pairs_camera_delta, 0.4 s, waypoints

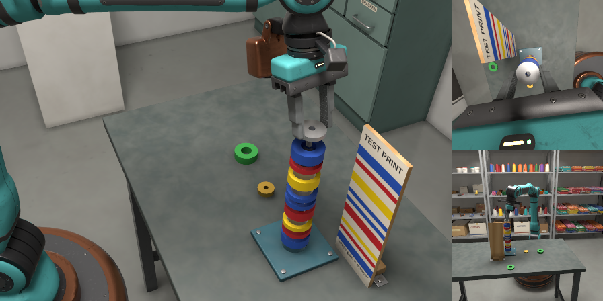R 138 -41 801, 13 87 48, -86 34 -39, 46. Camera 812, 1 -75 -66

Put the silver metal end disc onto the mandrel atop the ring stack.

position x=-1 y=+1 z=+3 rotation rx=-0.1 ry=+0.0 rz=+0.0 grip=-9
